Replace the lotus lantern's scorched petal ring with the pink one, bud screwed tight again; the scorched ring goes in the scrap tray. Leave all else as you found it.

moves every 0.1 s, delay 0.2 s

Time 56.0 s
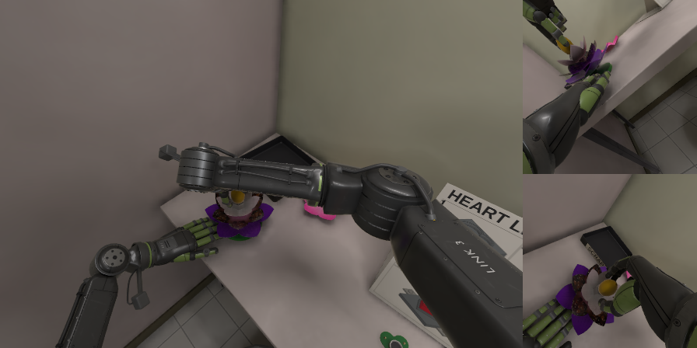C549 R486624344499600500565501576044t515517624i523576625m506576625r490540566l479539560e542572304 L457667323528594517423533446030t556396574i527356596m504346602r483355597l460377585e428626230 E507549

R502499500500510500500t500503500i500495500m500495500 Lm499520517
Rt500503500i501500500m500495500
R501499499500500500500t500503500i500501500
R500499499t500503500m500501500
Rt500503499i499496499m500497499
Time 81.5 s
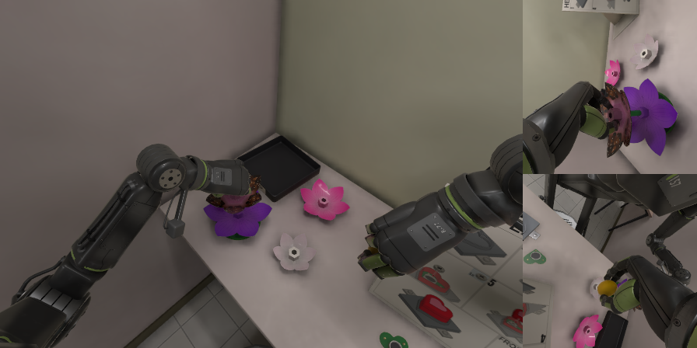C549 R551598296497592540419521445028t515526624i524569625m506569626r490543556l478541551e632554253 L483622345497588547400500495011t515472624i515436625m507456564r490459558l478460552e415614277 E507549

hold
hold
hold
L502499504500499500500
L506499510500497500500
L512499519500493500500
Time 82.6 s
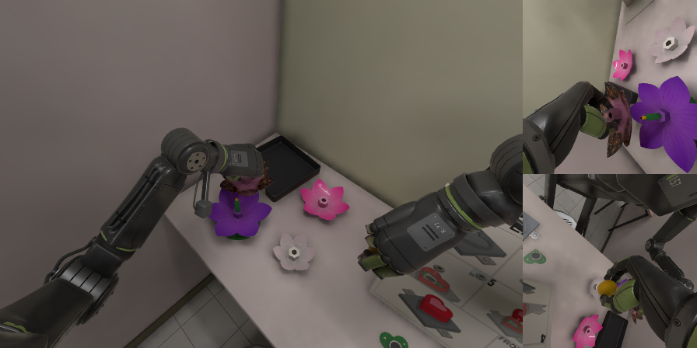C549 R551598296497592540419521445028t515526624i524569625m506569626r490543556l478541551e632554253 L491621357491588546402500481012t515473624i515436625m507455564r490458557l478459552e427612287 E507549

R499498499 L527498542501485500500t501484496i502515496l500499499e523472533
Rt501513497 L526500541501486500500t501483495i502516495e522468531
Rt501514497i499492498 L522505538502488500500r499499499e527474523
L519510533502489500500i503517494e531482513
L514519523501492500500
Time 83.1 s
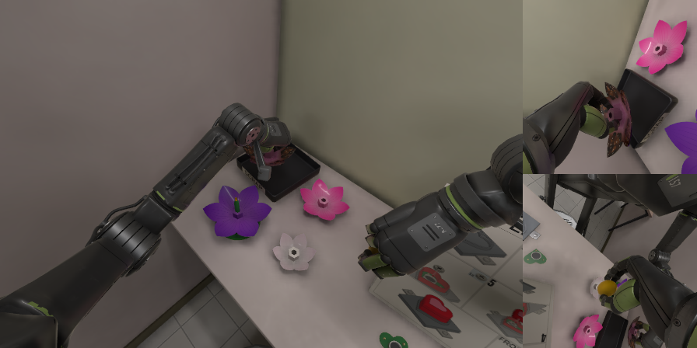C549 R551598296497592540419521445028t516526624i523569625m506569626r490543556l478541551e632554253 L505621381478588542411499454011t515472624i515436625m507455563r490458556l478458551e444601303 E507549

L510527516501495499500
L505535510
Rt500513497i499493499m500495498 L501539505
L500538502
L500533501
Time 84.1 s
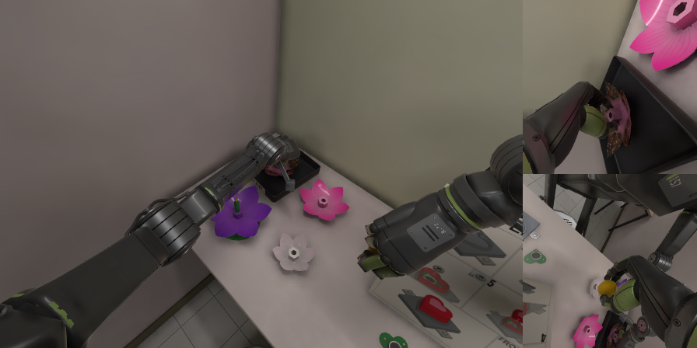C549 R550598296497592540419521445028t515526624i524569625m506569625r490543556l478541551e632554252 L513650394472588540418500443011t515472624i516437625m507455563r489457556l478458551e460598304 E507549

Rt501514497i499493499m500494499 L499499499t500501500i500499500
Rt501515496i499492498m500493498 Lt500502500i500497500
Lt500504500i500496500
Rt501514497 Lt500507500i500492500m500501505r500502504l501502503
Rt501513497m500494498 L499498499t500505500m500502507l501503504
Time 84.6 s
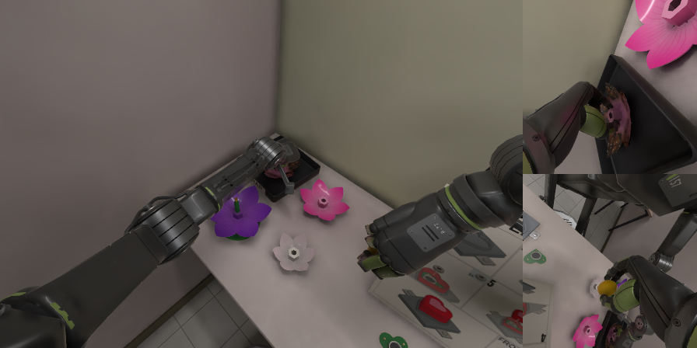C549 R550598296497592540419521445028t515526624i524569625m506569626r490543556l478541551e632554252 L513652394472588540418500443014t515474624i515434626m507455563r489457556l478458551e460597304 E507549

L499495499m499502508r500502507l500501504
Ri499493498 L499489499i500499500m499500506r500500504l500501503
Rt501513497m500495498 L499481499m500499504r500500502
L499473498m500500502r500500502l501500502
L500469496500501500500m500499502l501500502
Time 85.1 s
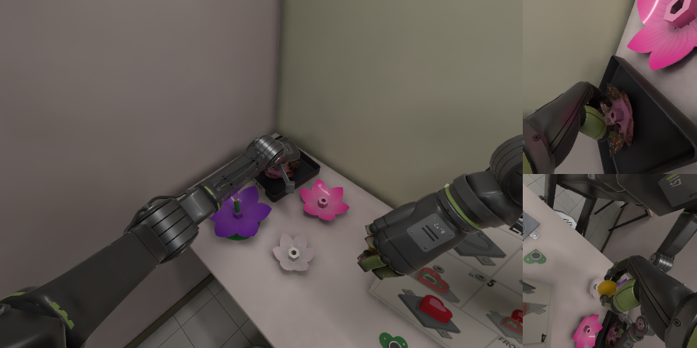C549 R550598296497592540419521445028t515526624i524568625m506569626r490543556l478541551e632554252 L513650394473588540418500443023t515480624i515427626m506458571r490459562l478460555e460597304 E507549

L503467493500502500500r500500502
L508474487500505500500r500500502l500500502
L515482481500508500500
Rt501514496m500494498 L522493473500511501500
L526499467500513501500r500501501l501500501
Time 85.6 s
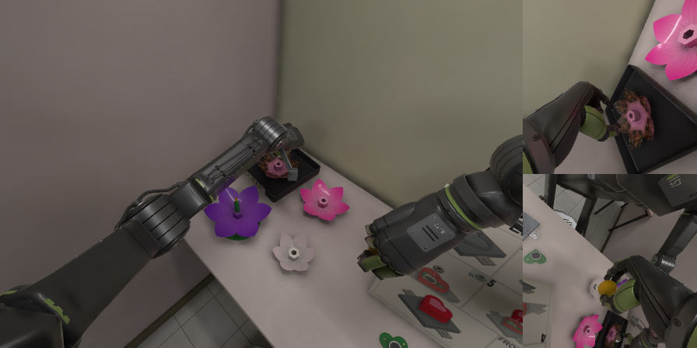C549 R550598296497592540419521445028t515526624i524568625m506569625r490543556l478541551e632554252 L516634391475587542415500448024t515480624i515427626m506456574r490459565l478461558e455596305 E507549

L530504463500515500500
Ri498492498 L531507462501516500500
Rt502515496 L531507462501515500500
Rt502516496i498491498m500493498 L529507464500514500500
Ri499491498 L524506470500512499500
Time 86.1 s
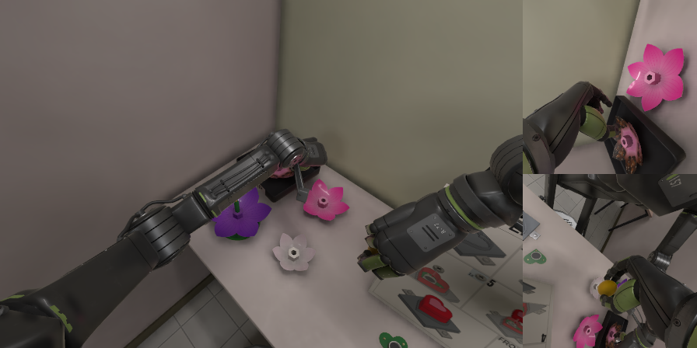C549 R550598296497592540419521445028t515526624i524568625m506569625r490543556l478541551e632554253 L531635375484587547405500469024t515480624i515427626m506456574r490460566l479461559e456601302 E507549

L519505476500510499500
Rt501516496 L512502485500507500500
L506501491500504500500
L502500495
hold
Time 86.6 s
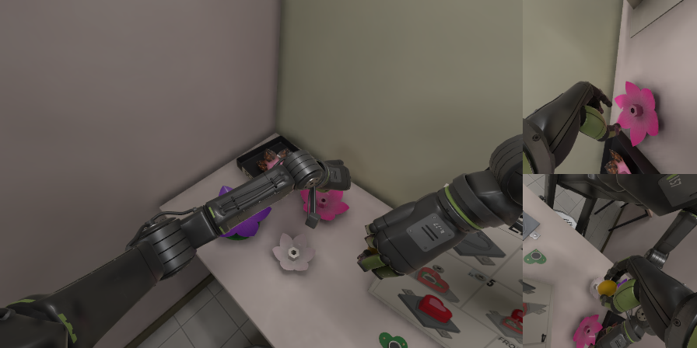C549 R550598296497592540419521445028t515526624i524568625m506569625r490543556l478541551e632554253 L544639361495587550401500490024t515480624i515427626m506456574r490460566l479461559e459604299 E507549

hold
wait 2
L499502499
Rt501515496i499492498m500494498 L498506499
L498513499
L498518500500499500500
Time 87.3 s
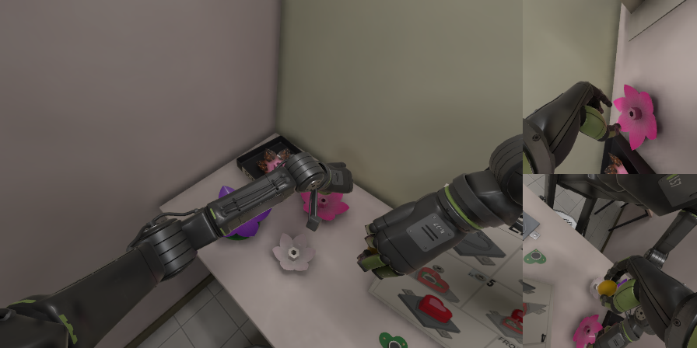C549 R550598296497592540419521445028t515526624i524568625m506569625r490543556l478541551e632554253 L545640360495587550400500491024t515480624i515427626m506456574r490460566l479461559e459604298 E507549

L498519499
L498517499
L498515499
L499512499t500495500i500506500
L500507499
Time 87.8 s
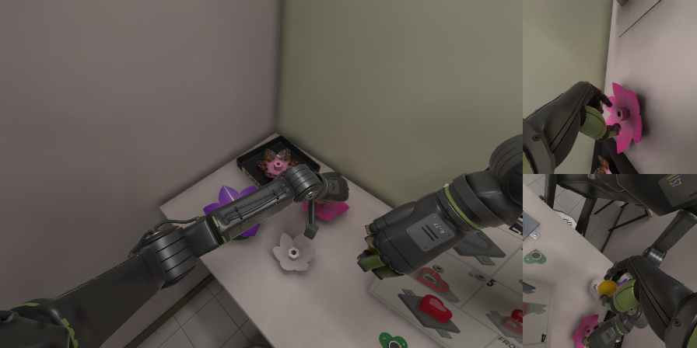C549 R550598296497592540419521445028t515526624i524568625m506569625r490543556l478541551e632554253 L544649360495587549400500490024t515480624i515427626m506456574r490460566l479461559e459606296 E507549

L499504499t500495500i500506500
Lt500496500i500506500
Lt500496500i500506500
Lt500496500i500506500
Lt500498500i500504499
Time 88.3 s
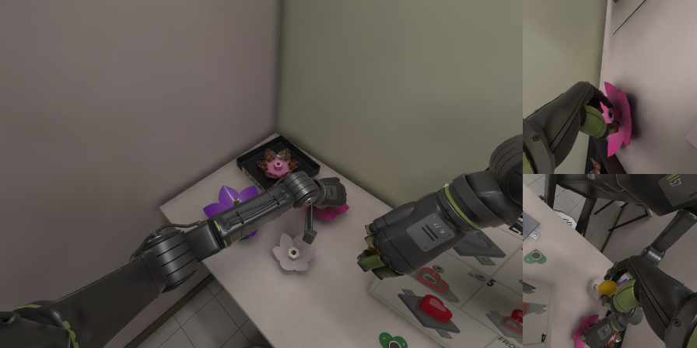C549 R550598296497592540419521445028t515526624i524568625m506569625r490543556l478541551e632554253 L544654360495587550400500490014t515474624i515434626m506456574r490460566l479461559e460607295 E507549

Lt500492498i501510497m500500498r500499498l500500499
L499498500t501485495i502516494m500500497r500500497l500500497
L499494500t502482495i503517494m500500497
L499488499t502481495i503517494m500500497r500500497
L499477499m500500497r500500497l501499498
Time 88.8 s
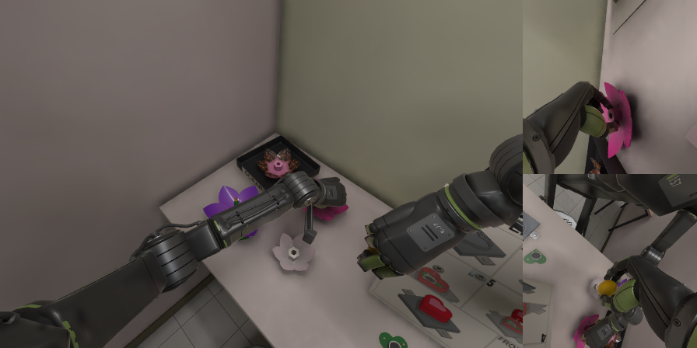C549 R550598296497592540419521445028t515526624i524568625m506569625r490543556l478541551e632554253 L544653360495587549400499490011t515473624i515438625m506456572r490460564l479460558e460607295 E507549

L499468499m500500497l501499498
L499460499t501482495m500500497r500500497l501499498
L498457498500499500500m500500497l500500498
L496457498
L491460497500500500500t502482495m500500497r500499497l500500498
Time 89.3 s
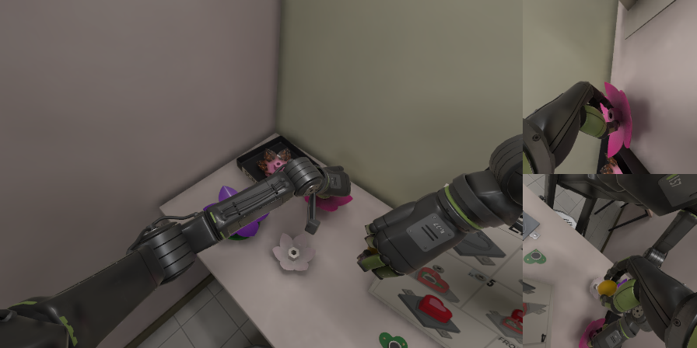C549 R550598296497592540419521445028t515526624i524568625m506569625r490543556l478541551e632554253 L544640360495587550400500490011t515473624i516438625m506456568r490460561l479460555e459605298 E507549

L483468496
L474475494500501500500e478495507
L464484492m500499498r500499499l500499499
L456492490500501500500
L450498488
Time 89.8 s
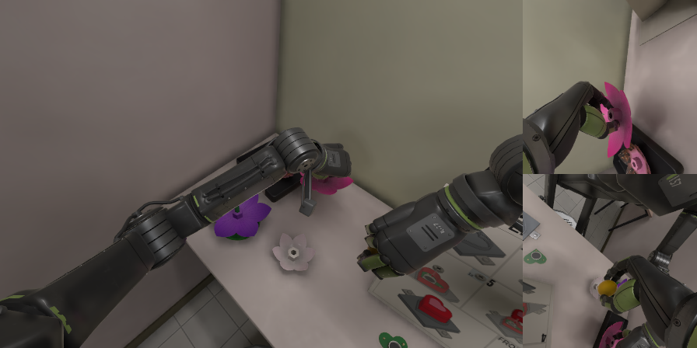C549 R550598296497592540419521445028t515526624i524568625m506569625r490543556l478541551e632554253 L537621358495586550400500490011t515473624i516438625m507456565r490459557l479459552e452600303 E507549

L448501488499501500500r500499499
L446502488499502500500
L446502488
L447502489500501500500
L449502489
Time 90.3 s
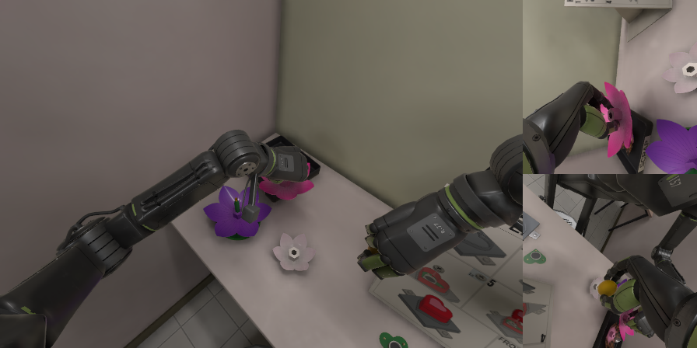C549 R550598296497592540419521445028t515526624i524568625m506569625r490543556l478541551e632554253 L511619352497586550400500493012t515473624i516438625m507455563r490458556l478458551e427603297 E507549

L456502490499501501500
L465501492
L476501495
L487500497500501500500
L494499498
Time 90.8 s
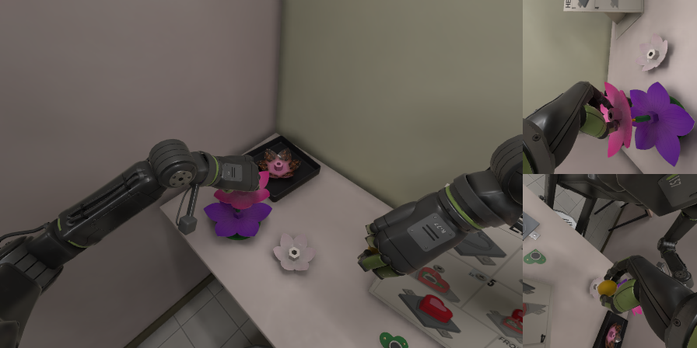C549 R551598296497592540419521445028t515526624i524568625m506569625r490543556l478541551e632554253 L487620347497587550400500495012t515473624i516438625m507455563r490458556l478458551e404599287 E507549

L498499499500500500500
hold
hold
L499499499
hold
hold
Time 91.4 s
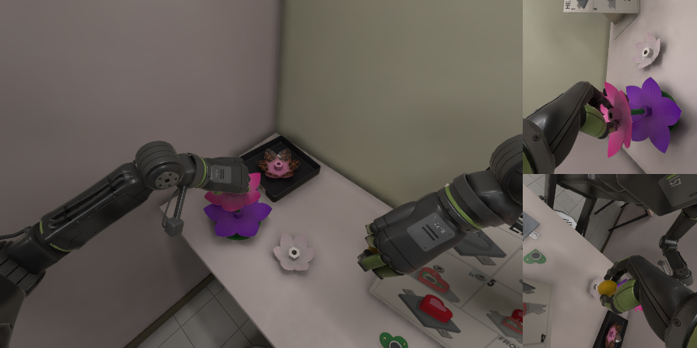C549 R551598296497592540419521445028t515526624i524568625m506569625r490543556l478541551e632554253 L483620346497587550400500495012t515473624i516438625m507455563r490458556l478458551e401598284 E507549

hold
L500499499e506508498
Le514519493
Le520525490
L500498500e523525489
Le526525489
Le528524489
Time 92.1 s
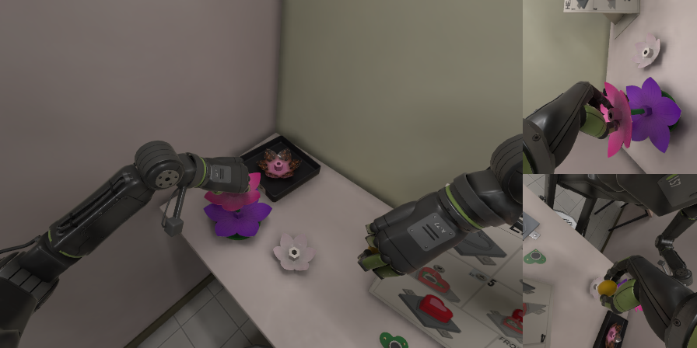C549 R551598296497592540419521445028t515526624i524568625m506569625r490543556l478541551e632554253 L483620346498587550400500496012t515473624i516438625m507455563r490458556l478458551e406604282 E507549

L499499499e526520490
Le515511494
L499499499501499500500
hold
hold
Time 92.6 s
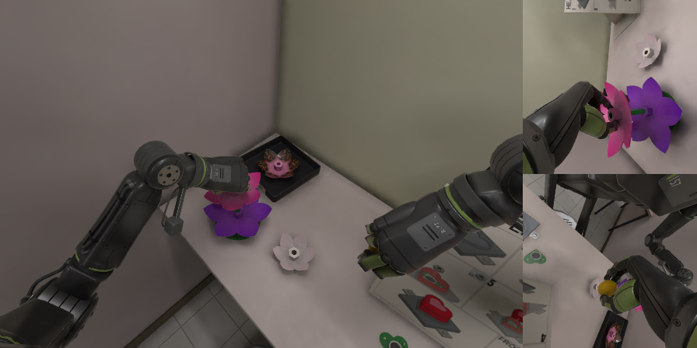C549 R551598296497592540419521445028t515526624i524568625m506569625r490543556l478541551e632554253 L483620346498587550400500496012t515473624i516438625m507455563r490458556l478458551e418615277 E507549

L500500499
L500502499
L500506498
L500509497501500501500
L500510497
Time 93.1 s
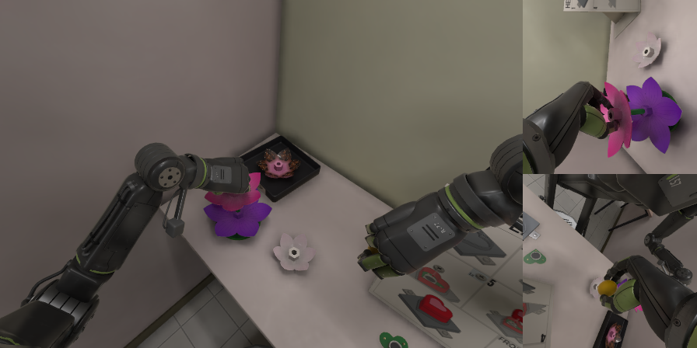C549 R551598296497592540419521445028t515526624i524568625m506569625r490543556l478541551e632554253 L483621346497586550400500495012t515473624i516438625m507455563r490458556l478458551e418616276 E507549

L500509498501499500500
L500509499
L500509499
L499509499
L499510499
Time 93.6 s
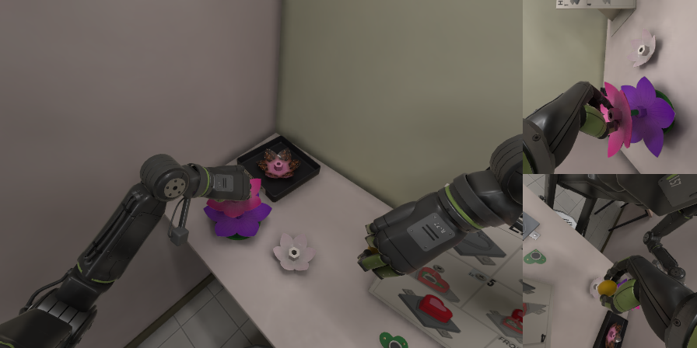C549 R551598296497592540419521445028t515526624i524568625m506569625r490543556l478541551e632554253 L484627345496586551400499494012t515473624i516438625m507455563r490458556l478458551e418617272 E507549

L500510500
Rt502515496i498491498m501495499 L499512499
L499512499
L499512499t503481495r499499499l500500499
L499511499
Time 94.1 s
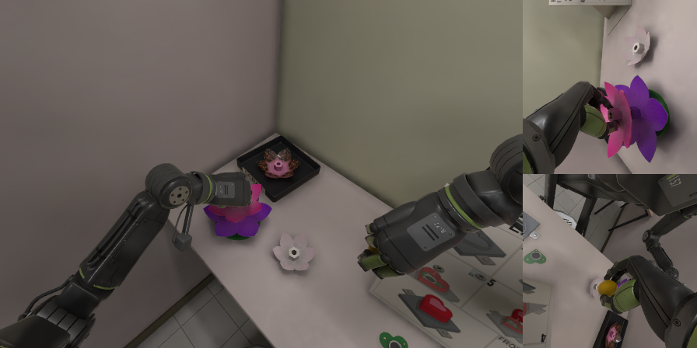C549 R551598296497592540419521445028t515526624i524568625m506569625r490543556l478541551e632554253 L484633345496586551400499494012t515473624i516438625m507455563r490458556l478458551e418618270 E507549

Rt502514497 L499511499
L500508499
Ri499492498 L500504499
hold
hold
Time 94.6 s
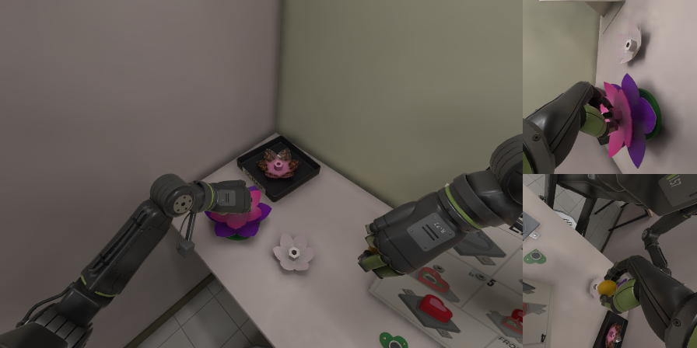C549 R551598296497592540419521445028t515526624i524569625m507569626r490543556l478541551e632554253 L483639345496586551400499494011t516473624i515437625m507455563r489457555l478458551e418619267 E507549

Rt501512497m500495499 Lt501486496i502513496
Ri498493498m500496499 Lt500495499i500504499
Lt500501500i500499500
Lt500503500i500497500
Lt500505500i500496500
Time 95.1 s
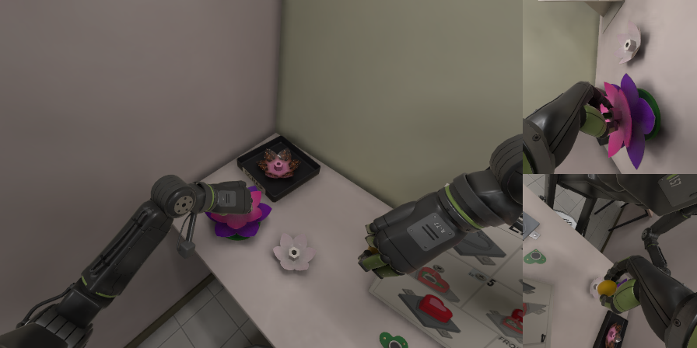C549 R551598296497592540419521445028t515526624i523569625m507569626r490543556l478541551e632554253 L484639345496586551400499494012t515473624i515436626m507455563r489457555l478458550e418619267 E507549

Lt500508500i500490500m500502503r500502504l501501504
L499496499t500505500i500492500m500500506r500501503l500501503
L499491499t500502500i500495500m500500506r500502507l501502506
L499482500m500500506r500501504l500501503e502499507
L499476499m500501505e502497511
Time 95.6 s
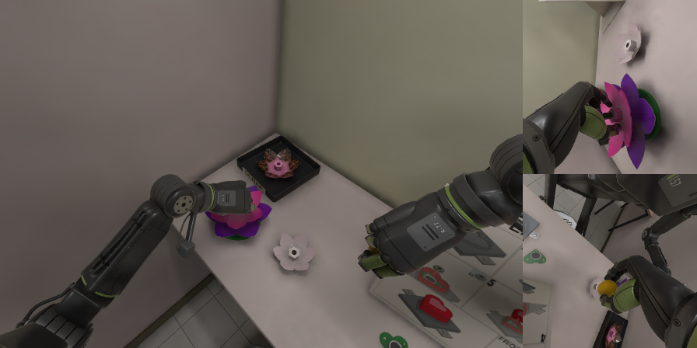C549 R551598296497592540419521445028t515526624i523569625m507569626r490543556l478541551e632554253 L483639345496586551400499494024t515481624i515427626m507456567r490458559l478459553e418619267 E507549

L500471498500501500500m500501504r500500502l501500502e502495514
L502468497l501500502
L511473491499501500500r500500502
L520481484498501500500m500500501r500500502l500500502
L530489477497502500500
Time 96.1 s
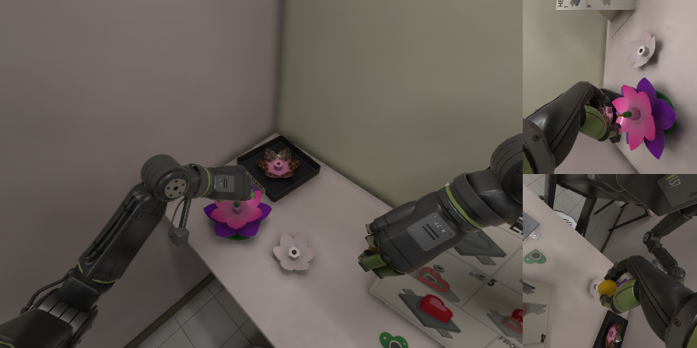C549 R551597296497592540419521445028t515526624i523569625m507569626r490543556l478541551e632554253 L485624344497586551400499495024t515480624i515426626m507456573r490459564l479461558e418617273 E507549

L537496472497503500500r500500502
L540500470497504499500
L539503471497503499500l501500500e530509497
L535508474498502499500e528509493
Ri500493498m499495498 L530513477498502499500e520508490
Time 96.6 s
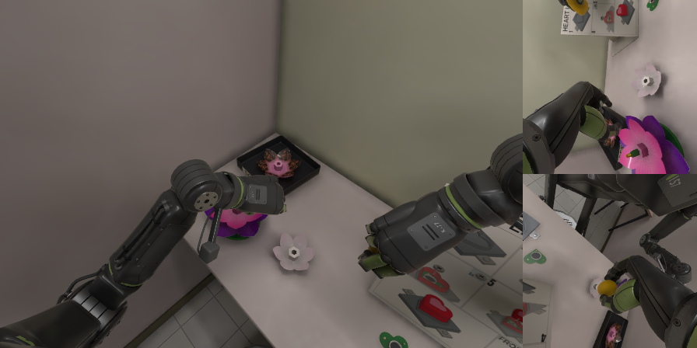C549 R551598296497592540419521445028t515526624i523569625m507569626r490543556l478541551e632554253 L503622331499589547400499500024t515480624i515426626m507456574r490459566l478461560e429619277 E507549

L523519482e509506490
L516524487499501500500e497502494
Rt501513497i499493499 L511527490e494501494
Rt501514497i499492499m500494499 L508524493
Rt501514496 L505517495
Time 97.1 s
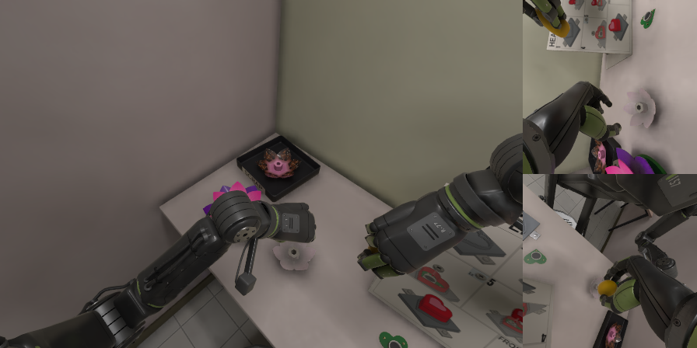C549 R550598296497592540419521445028t515526624i524569625m506569625r490543556l478541551e632554253 L517632321500590544400499502024t515480624i515426626m507456574r490459566l479461560e437623273 E507549

L503510496
Rt501512497i498493498m500495498 L500503499
Rt500510497
Rt500510498i499494499m501496499
L499499499
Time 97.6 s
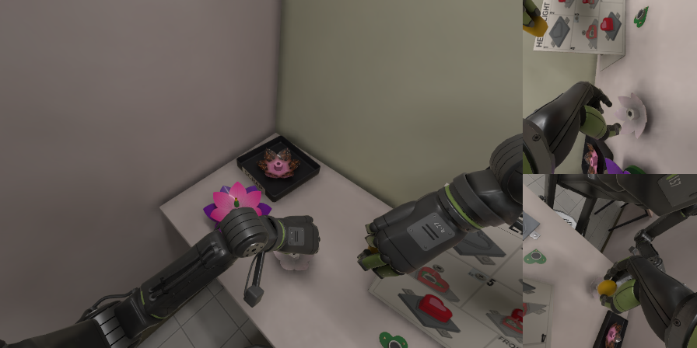C549 R550598296497592540419521445028t515526624i524569625m506569626r490543556l478541551e632554253 L520639320501590544400499502024t515480624i515426626m507456574r490459566l479461560e436624269 E507549

Rt501513497i499493498m500495499 L499500499
L499502499
Rt501511497i499494498m500495498 L499506499500499500500
Rt501510498m500496499 L499511500
L499515500500498499500
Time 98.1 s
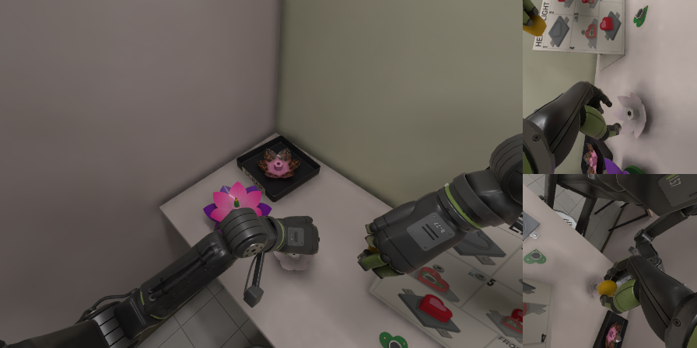C549 R550598296497592540419521445028t515526624i524569625m506569626r490543556l478541551e632554253 L520640320501590544400500502024t515480624i515426626m507456574r490459566l479461560e436624269 E507549

Rt502512497 L499517500
L499517499500499500500
L499515499
L499512500t500495500i500506500
Rt501512497i498493498m500495498 L499508500
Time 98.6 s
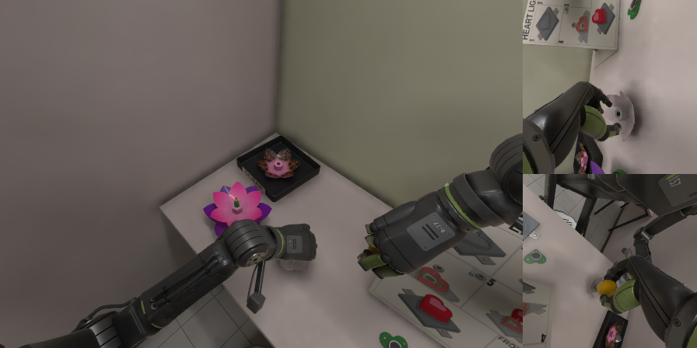C549 R551598296497592540419521445028t515526624i524569625m506569626r490543556l478541551e632554253 L519649320500590543400500500024t515480624i515426626m507456574r490459566l479461560e435625265 E507549

L499504499t500495500i500506500
Lt500496500i500506500
Rt501513497i499492498m500494498 Lt500496500i500506500
Rt501514496 Lt499496500i500506500
Rt501515496i499491498 Lt500498499i500504499
